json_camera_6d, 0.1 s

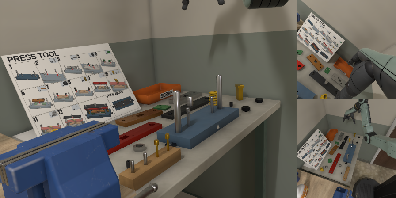R 177 -323 933, 8 97 24, -80 -8 60, 81, tips 20 -13 147, 20 121 150, 8 53 91, -14 48 80. Base. Camera 306, -8 -97 -24
{"arm": {"position": [0.177, -0.323, 0.933], "rotation": [-0.600, 0.242, -0.763, -0.796, -0.083, 0.599], "gripper": 0.081, "thumb": [0.020, -0.013, 0.147], "index": [0.020, 0.121, 0.150], "middle": [0.008, 0.053, 0.091], "ring": [-0.014, 0.048, 0.080]}, "base": [0.000, 0.000, 0.000]}

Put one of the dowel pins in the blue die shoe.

{"arm": {"position": [0.164, -0.325, 0.926], "rotation": [-0.579, 0.243, -0.778, -0.812, -0.077, 0.579], "gripper": 0.072, "thumb": [0.020, -0.006, 0.148], "index": [0.020, 0.114, 0.150], "middle": [0.008, 0.053, 0.089], "ring": [-0.014, 0.048, 0.080]}, "base": [0.000, 0.000, 0.000]}
